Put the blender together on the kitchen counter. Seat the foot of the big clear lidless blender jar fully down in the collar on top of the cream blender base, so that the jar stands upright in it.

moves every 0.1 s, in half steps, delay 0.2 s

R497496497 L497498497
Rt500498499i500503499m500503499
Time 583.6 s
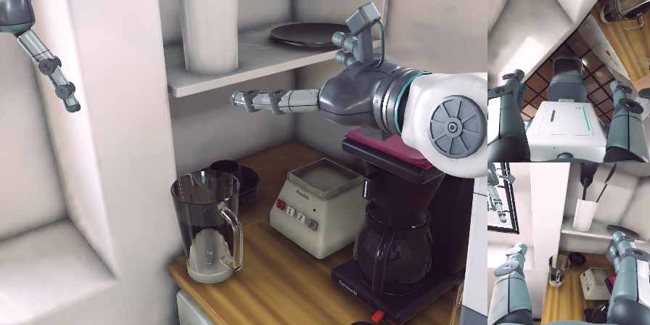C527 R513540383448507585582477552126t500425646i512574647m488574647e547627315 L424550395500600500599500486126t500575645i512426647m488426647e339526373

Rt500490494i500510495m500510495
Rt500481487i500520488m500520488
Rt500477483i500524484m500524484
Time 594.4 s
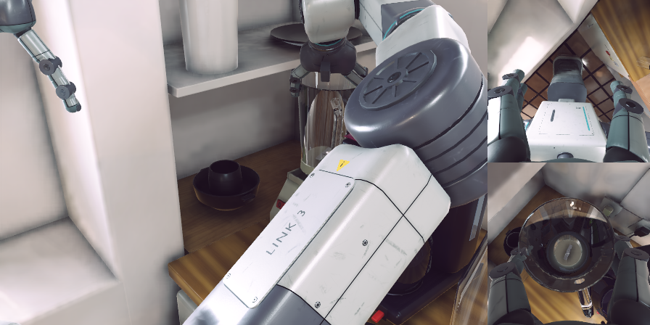C527 R537574464517578560597498475109t500435647i512564649m488558648e533536334 L425550395500600500599500486126t500575645i512426647m488426647e339526373

R496514494
R497514497
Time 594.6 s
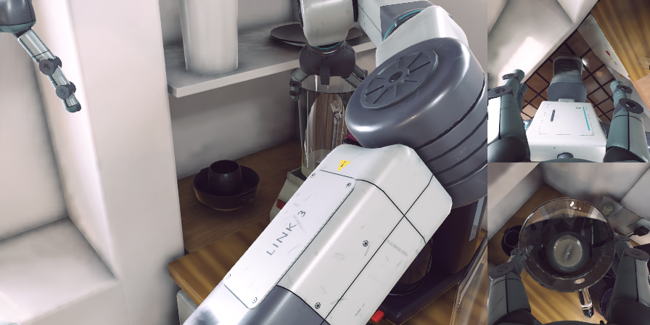C527 R537576463518578560597497475109t500435647i512564649m488558648e533536334 L424550395500600500599500486126t500575645i512426647m488426647e339526373

R497514497
R497510497
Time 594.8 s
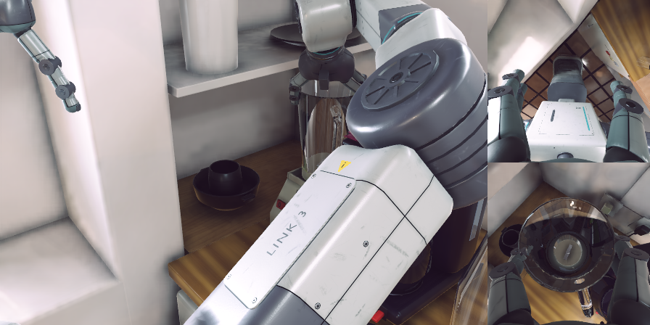C527 R537578463518578560597497475109t500435647i512564649m488558648e533536333 L424550395500600500599500486126t500575645i512426647m488426647e339526373

R497506497
hold
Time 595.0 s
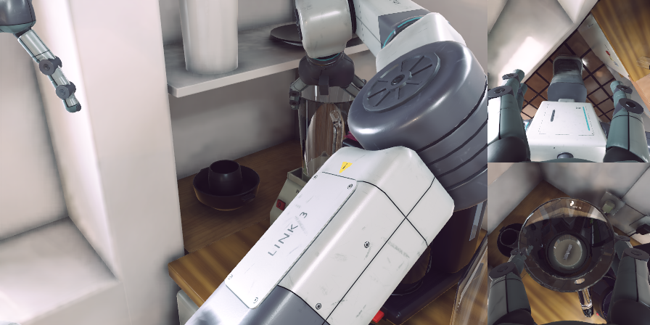C527 R537580463518578560597497475109t500435647i512564649m488558648e534537334 L425550395500600499599500486126t500575645i512426647m488426647e339526373

R498502495
hold
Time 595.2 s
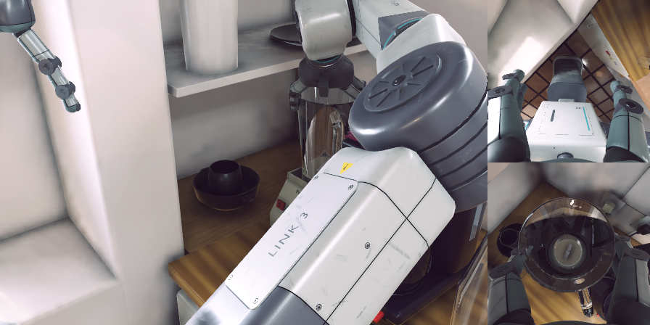C527 R537580463518578560597497475109t500435647i512564648m488558648e534537333 L424550395500600500599500486126t500575645i512426647m488426647e339526373

R499502497
R499504497500500500500t500527502i500481503m500473500
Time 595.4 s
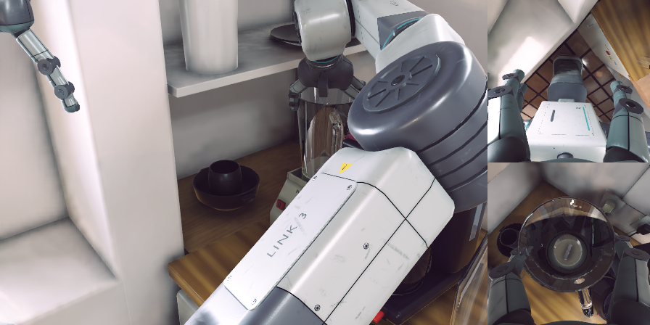C527 R537580463518578560597496475109t500435646i512564648m488558648e534537333 L424550395500600500599500486126t500575645i512426647m488426647e339526373

Rt500509502i500494502m500491501
R500504500t500499500i500501500m500501500
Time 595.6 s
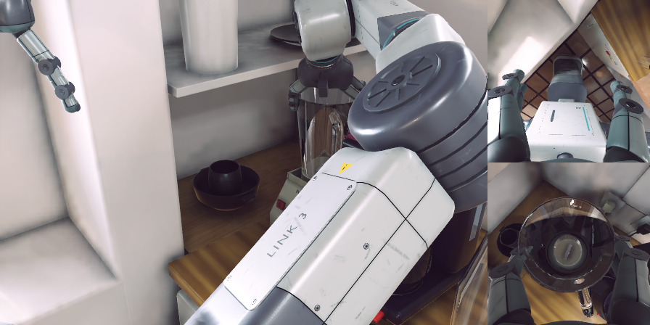C527 R536580463518578560597497475109t500435646i512564648m488558648e534537333 L424550395500600500599500486126t500575645i512426647m488426647e339526373

Ri500502500m500502500
Rt500500501i500501501m500502501
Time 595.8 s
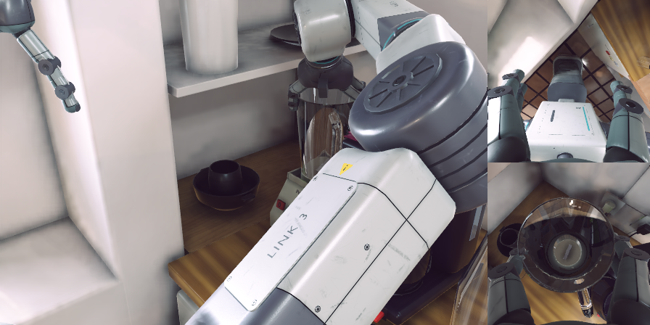C527 R536580463518577560597496475111t500433646i512564648m488558648e534537333 L424550395500600500599500486126t500575645i512426647m488426647e339526373

Rt500499501i500501501m500502501
Rt500495500i500505499m500507500
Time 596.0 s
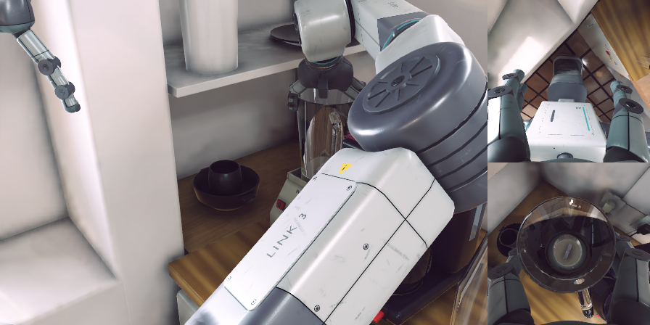C527 R537581463518578560597496475115t500432646i512567648m488560648e534537333 L424550395500600500599500486126t500575645i512426647m488426647e339526373

Rt500491498i500512495m500513498
Rt500492498i500514493m500512498
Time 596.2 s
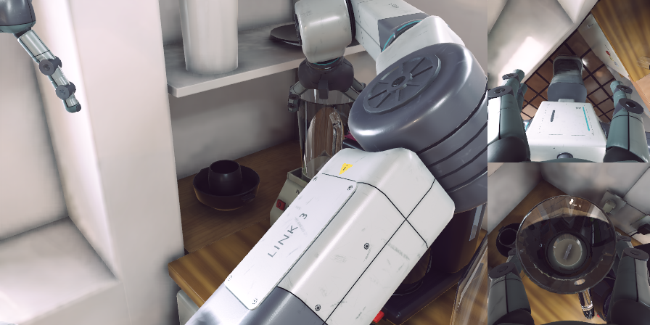C527 R537581463518578560597497475118t500430646i512569648m488562648e534537334 L424550395500600499599500486126t500575645i512426647m488426647e339526373

Rt500494498i500509496m500508498
R497496497i500501500
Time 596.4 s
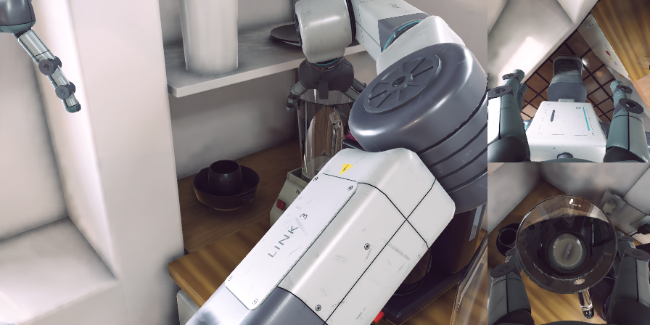C527 R537581463518578560597497475126t500424645i512575646m488570647e534537333 L424550395500600500599500486126t500575645i512426647m488426647e339526373

Rt500500499i500496502m500502499
R495494496t500500499i500498501m500504498
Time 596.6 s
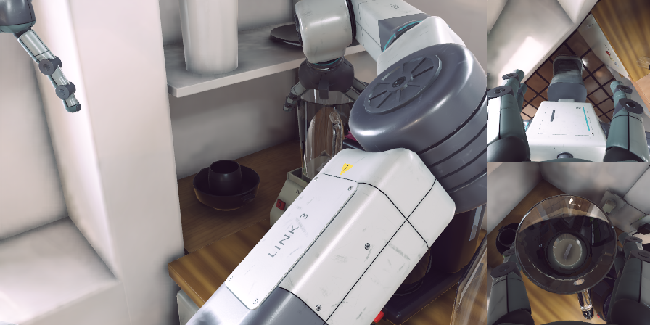C527 R537581463518578560597497475126t500420643i512581643m488574646e534537334 L425550395500600500599500486126t500575645i512426647m488426647e339526373

R493484489t500497498i500502498m500506496
R491470479
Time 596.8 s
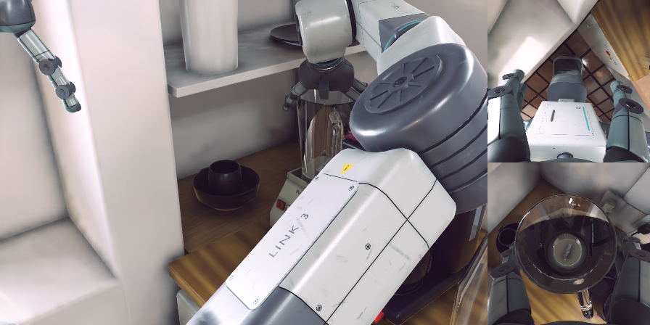C527 R537581463518578560597497475126t500420643i512578644m488575646e534537333 L424550395500600500599500486126t500575645i512426647m488426647e339526373

R489450466
R486438457m500502499
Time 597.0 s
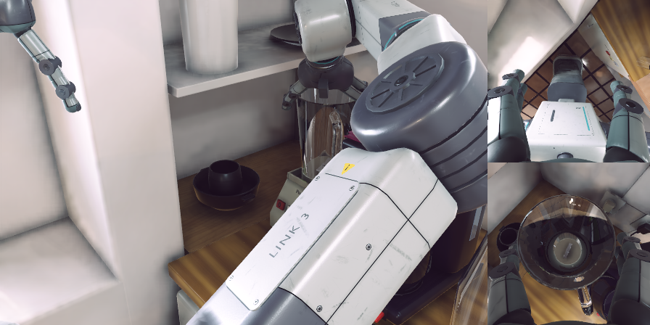C527 R536580462518578560597497475126t500419642i512579644m488579644e534537333 L424550395500600500599500486126t500575645i512426647m488426647e339526373

R483428449
R482420446
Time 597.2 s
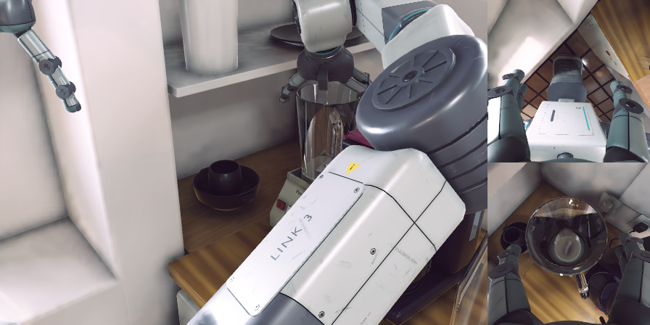C527 R535575458518578560597497475126t500417641i512581642m488581642e535535330 L424550395500600499599500486126t500575645i512426647m488426647e339526373

R482424451
R484432456e499488478
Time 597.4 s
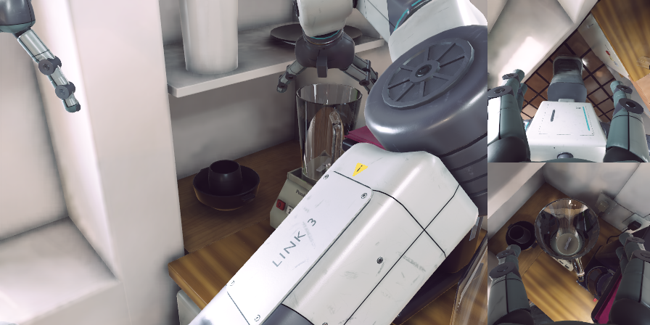C527 R534567453518578560597497475126t500417641i512581642m488581642e535533325 L424550395500600500599500486126t500575645i512426647m488426647e339526373

R486444463
R489456472
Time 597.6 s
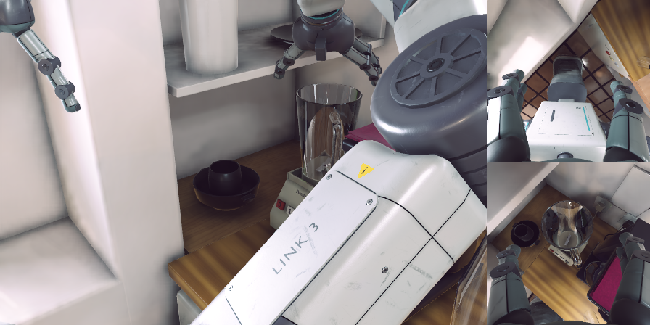C527 R532559448518578560597496475126t500417641i512581642m488581642e535530321 L424550395500600500599500486126t500575645i512426647m488426647e339526373

R493474485
hold
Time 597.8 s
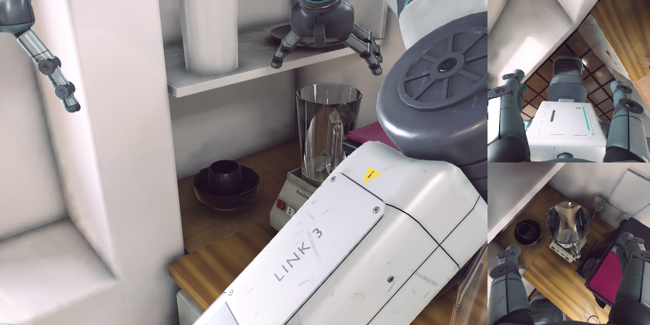C527 R531554445518578560597497475126t500417641i512581642m488581642e535529319 L424550395500600500599500486126t500575645i512426647m488426647e339526373

R497496497
hold
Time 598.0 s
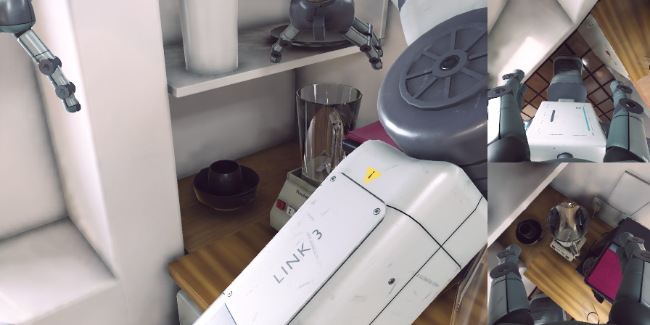C527 R531552443518578560597497475126t500417641i512581642m488581642e535528317 L424550395500600500599500486126t500575645i512426647m488426647e339526373

hold
hold
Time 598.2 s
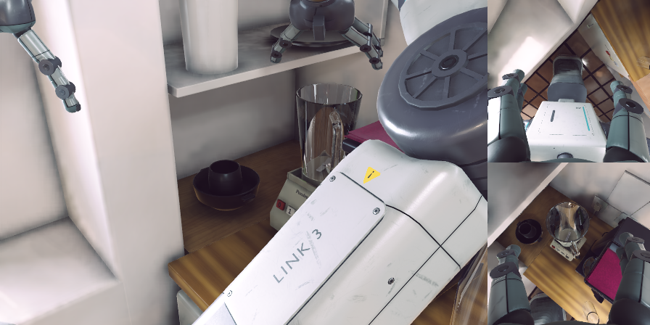C527 R531552444518578560597497475126t500417641i512581642m488581642e535528318 L424550395500600499599500486126t500575645i512426647m488426647e339526373

hold
hold
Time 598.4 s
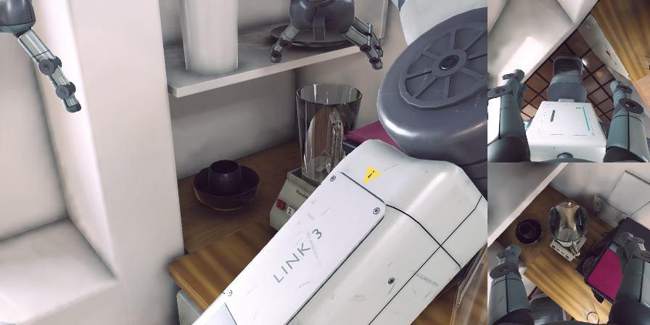C527 R531552443518578560597497475126t500417641i512581642m488581642e535528317 L424550395500600500599500486126t500575645i512426647m488426647e339526373

hold
hold
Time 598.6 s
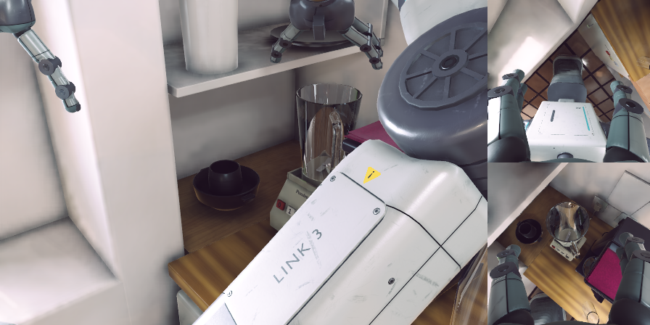C527 R531552443518578560597497475126t500417641i512581642m488581642e535528317 L424550395500600500599500486126t500575645i512426647m488426647e339526373

hold
hold
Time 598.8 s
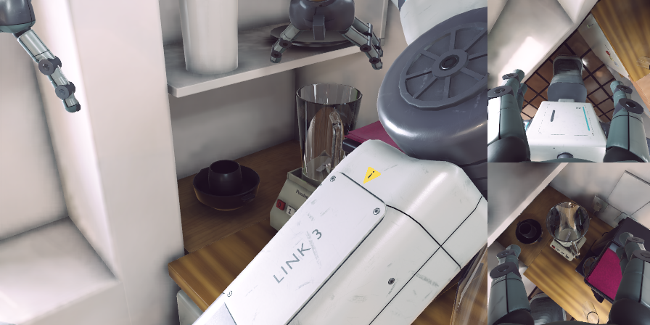C527 R531552443518578560597497475126t500417641i512581642m488581642e535528317 L424550395500600500599500486126t500575645i512426647m488426647e339526373

done
